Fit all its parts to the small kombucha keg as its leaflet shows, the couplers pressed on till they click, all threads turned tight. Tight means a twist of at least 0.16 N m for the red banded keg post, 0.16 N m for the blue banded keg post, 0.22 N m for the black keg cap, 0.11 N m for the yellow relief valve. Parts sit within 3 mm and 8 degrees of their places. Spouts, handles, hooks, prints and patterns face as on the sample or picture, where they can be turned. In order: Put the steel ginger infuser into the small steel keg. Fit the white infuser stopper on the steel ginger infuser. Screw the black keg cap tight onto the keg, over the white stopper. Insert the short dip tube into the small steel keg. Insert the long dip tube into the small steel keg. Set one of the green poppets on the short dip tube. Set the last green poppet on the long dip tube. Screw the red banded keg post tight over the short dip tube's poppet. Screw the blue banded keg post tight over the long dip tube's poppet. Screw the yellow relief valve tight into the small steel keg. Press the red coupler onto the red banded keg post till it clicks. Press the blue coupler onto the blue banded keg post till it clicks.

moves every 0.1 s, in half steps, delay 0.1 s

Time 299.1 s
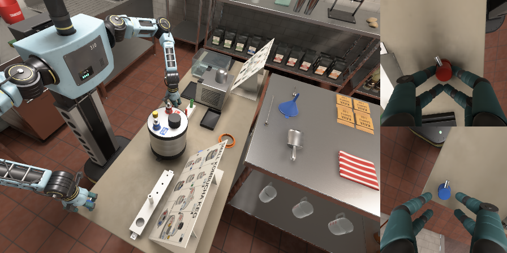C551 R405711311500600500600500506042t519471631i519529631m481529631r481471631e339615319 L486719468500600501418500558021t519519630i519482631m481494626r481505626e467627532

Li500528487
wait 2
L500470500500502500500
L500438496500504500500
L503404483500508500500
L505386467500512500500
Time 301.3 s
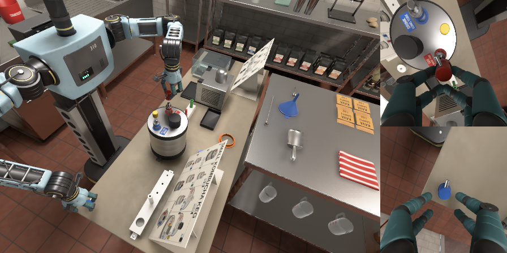C551 R404711310500600500600500506042t519471631i519529631m481529631r481471631e339616319 L488649418500600501437499578021t519518630i519482631m481494626r481505626e483607495

L498516492
hold
hold
L499500503
hold
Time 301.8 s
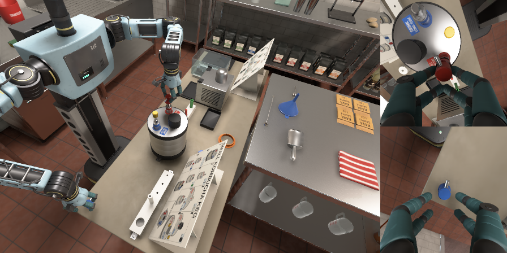C551 R404711310500600500600500506042t519471631i519529631m481529631r481471631e339616319 L488652416501600501437500578021t519518630i519482631m481494626r481505626e483608491

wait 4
L498500505
hold
hold
L500498504
hold
hold
L499502503
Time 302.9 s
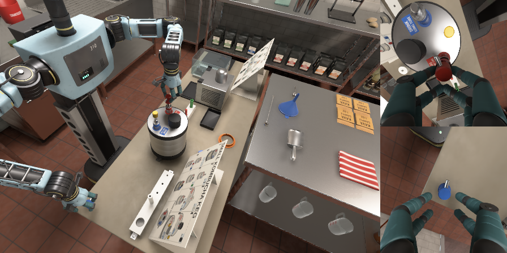C551 R404711310500600500600500506042t519471631i519529631m481529631r481471631e339616319 L488652416501600501437500578021t519518630i519482631m481494626r481505626e483608492

L498506505498498501500
L499510507498496501500
L499512507
L500512504
L499512503
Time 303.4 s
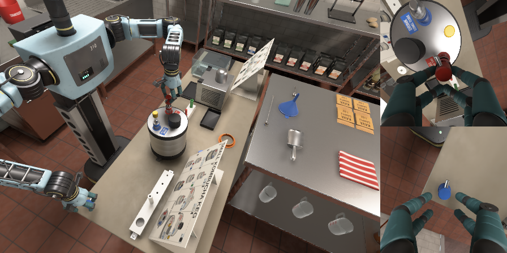C551 R404711310500600500600500506042t519471631i519529631m481529631r481471631e339616319 L488653417500600500436500577021t519518630i519482631m481494626r481505626e483609493

L499512503
L499514503
L500514504
L500512504
L499512503
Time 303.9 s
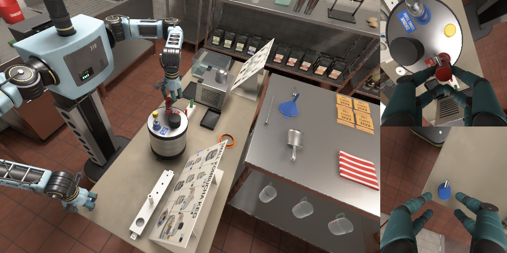C551 R404711310500600500600500506042t519471631i519529631m481529631r481471631e339616319 L488657417500600500436500577021t519518630i519482631m481494626r481505626e483611493

L499512503
L499514503
L497512503
L497512503
L499516503
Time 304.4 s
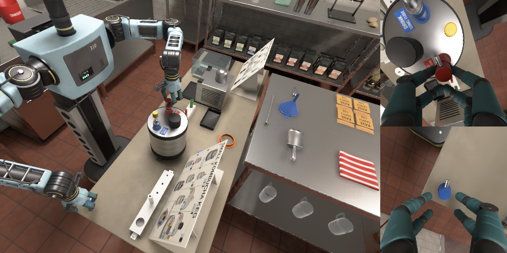C551 R404711310500600500600500506042t519471631i519529631m481529631r481471631e339616319 L488659417500600500436501577020t519518630i519482631m481494626r481505626e484611493

L499520503
L499524503e500504500
L499528503e500506500
L501500502500500500500e500500496
L501498502502500499500
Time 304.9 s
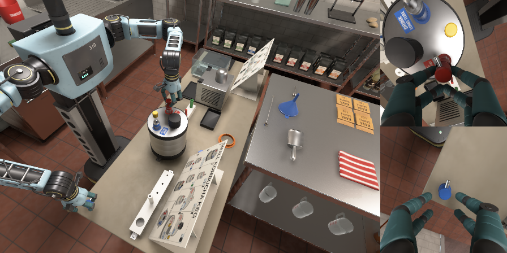C551 R404711311500600500600500506042t519471631i519529631m481529631r481471631e339615319 L488659417500600498436501577020t519518630i519482630m481494626r481505626e483611493

L501498502
hold
hold
hold
Lt500489497i500517494m500507497r500493497
L497500503t500498499i500503499m500501499r500499499
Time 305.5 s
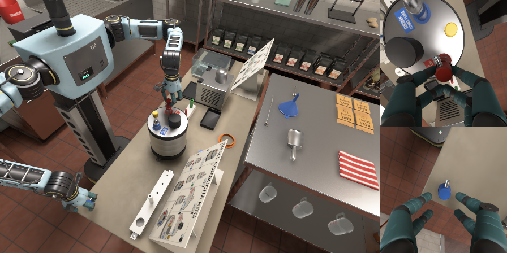C551 R404711310500600500600500506042t519471631i519529631m481529631r481471631e339616319 L488659417500600499436501577021t519519630i519482631m481494626r481505626e484612493

Lt500502500i500498500m500498500r500502500
Lt500504500i500496500m500496500r500504500
L499502503t500508500i500493500m500489502r500512502
Lt500511500i500490500m500484503r500517503
Lt500506501m500484504r500517504
Li500496500m500488503r500513503
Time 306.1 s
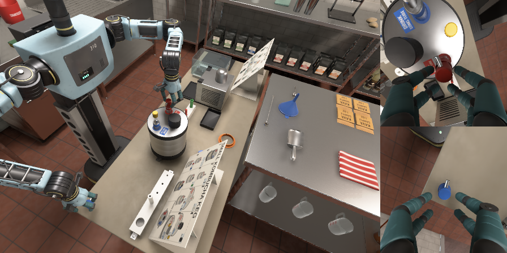C551 R404711310500600500600500506042t519471631i519529631m481529631r481471631e339616319 L488659417500600499436501577039t519529630i519473631m481482628r481518628e484612493

Lt499499501m500492502
Lr500504501
hold
Lr500502500
L499498503
L500496504m500499500
L500488504
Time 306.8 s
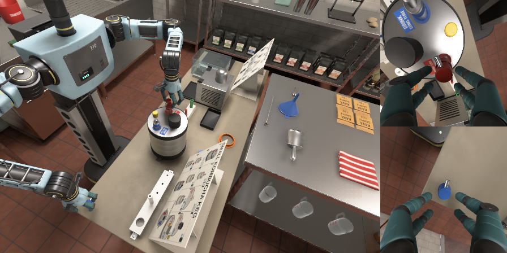C551 R404711310500600500600500506042t519471631i519529631m481529631r481471631e339616319 L488659417500600499436501577042t518529631i519471631m481472631r481529631e484612493

L499470503
L497452503497492499500
L497440503491474495500
L502438508485452491500
L506436513474428488500
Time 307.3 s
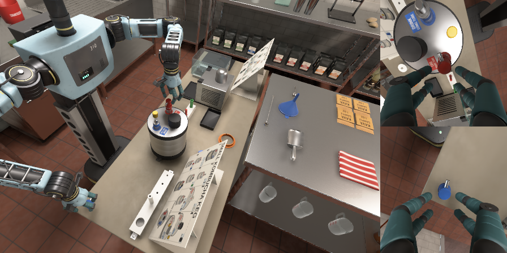C551 R404711310500600500600500506042t519471631i519529631m481529631r481471631e339616319 L488651417502600497430504571042t518529631i519471631m481471631r481529631e483609494

L511436519466412489500
L517438523458404491500
L522440527455402494500
L527444529451404499500
L528446531449406504500
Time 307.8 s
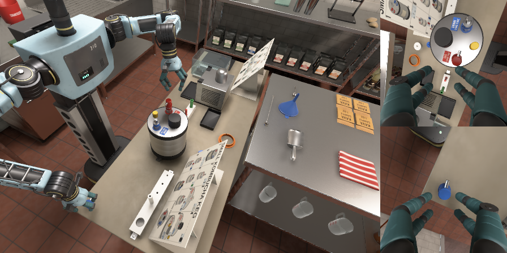C551 R404711310500600500600500506042t519471631i519529631m481529631r481471631e339616319 L492638420518595476403521510042t518529631i519471631m481471631r481529631e481606505

L530448532444408508500
L528450531446416512500
L521458526450430512500
L513468518463448511500
L507480510477470506500
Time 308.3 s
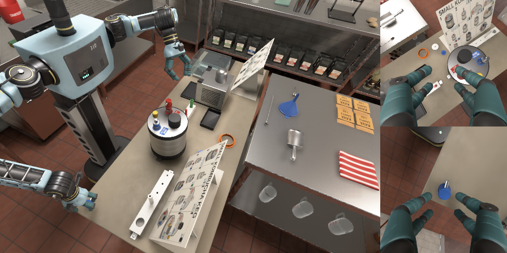C551 R404711311500600500600500506042t519471631i519529631m481529631r481471631e339616319 L498627425533584457416505446042t518529631i519471631m481471631r481529631e476607520

hold
hold
hold
hold
R500512500
R501524497
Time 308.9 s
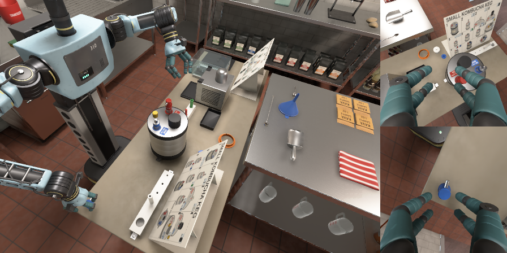C551 R404711310500600500600500506042t519471631i519529631m481529631r481471631e339616319 L499625426535582454421499438042t518529631i519471631m481471631r481529631e475607523

R502534495
R500534496
R501530497
R497524499
R498514501
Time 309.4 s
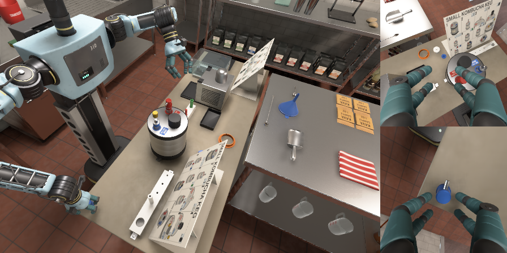C551 R405718309500600500600500506042t519471631i519529631m481529631r481471631e343618317 L499625426535582454421500438042t518529631i519471631m481471631r481529631e475607523

hold
hold
hold
Rt500507499i500495500m500495500r500506500
Rt500513499i500489500m500489500r500512500
Ri500489500m500489500
